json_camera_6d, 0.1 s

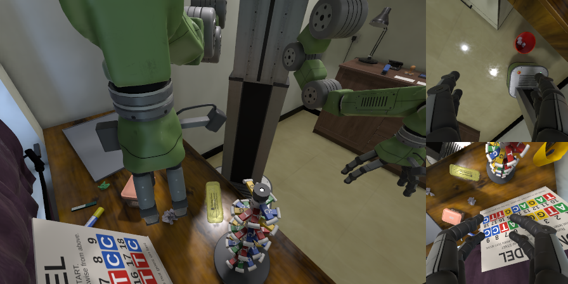R -76 79 300, -3 78 63, 31 61 -73, 45, tips 19 -30 147, 18 31 147, -18 30 147, -18 -31 147. L 466 113 558, -3 78 63, -96 -19 19, 126, tips 18 74 147, 18 -74 147, -18 -74 147, -18 74 147. Base. Camera 579, 3 -78 -63
{"right": {"position": [-0.076, 0.079, 0.300], "rotation": [0.951, -0.168, 0.260, 0.308, 0.606, -0.733], "gripper": 0.045, "thumb": [0.019, -0.030, 0.147], "index": [0.018, 0.031, 0.147], "middle": [-0.018, 0.030, 0.147], "ring": [-0.018, -0.031, 0.147]}, "left": {"position": [0.466, 0.113, 0.558], "rotation": [-0.271, 0.597, -0.755, -0.962, -0.194, 0.191], "gripper": 0.126, "thumb": [0.018, 0.074, 0.147], "index": [0.018, -0.074, 0.147], "middle": [-0.018, -0.074, 0.147], "ring": [-0.018, 0.074, 0.147]}, "base": [0.000, 0.000, 0.000]}

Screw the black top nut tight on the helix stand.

{"done": true}
